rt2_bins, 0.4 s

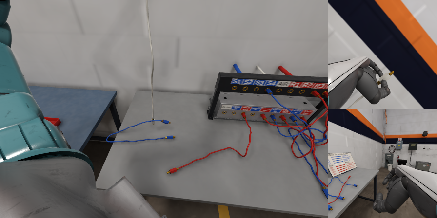R 395 -476 1065, 68 22 -70, 52 -81 25, 17, tips 17 24 106, 17 69 108, 6 43 74. L 465 432 1598, 91 -40 5, -40 -91 0, 4, tips 18 -34 106, 19 -60 108, 6 -45 62. Base. Head 42 42. Camera 105 56 1450, 55 50 -67, 67 -74 0

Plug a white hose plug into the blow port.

0 128 128 128 128 128 128 210 128 128 128 128 128 128 128 128 128 146 135 128 128 128 128 255 128 128 128 128 128 128 128 128 128 128 128 128 128 128
